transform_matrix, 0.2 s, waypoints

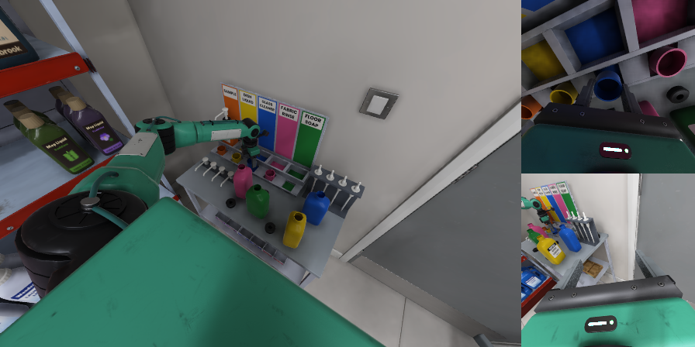R 367 -383 253, 79 54 -30, 56 -83 0, 100. L 646 442 57, 0 0 -100, -52 -85 0, 49. Base. Camera 118 42 739, 54 35 -76, 55 -84 0
right matrix: 0.250 0.564 0.787 0.367 0.166 -0.826 0.539 -0.383 0.954 -0.004 -0.300 0.253; gripper: 0.100
left matrix: 0.853 -0.522 0.001 0.646 -0.522 -0.853 -0.005 0.442 0.003 0.003 -1.000 0.057; gripper: 0.049
base: 0.000 0.000 0.000

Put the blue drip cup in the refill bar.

right matrix: 0.250 0.564 0.787 0.367 0.166 -0.826 0.540 -0.383 0.954 -0.005 -0.300 0.253
left matrix: 0.854 -0.520 0.004 0.646 -0.520 -0.854 -0.003 0.442 0.005 0.000 -1.000 0.056; gripper: 0.046
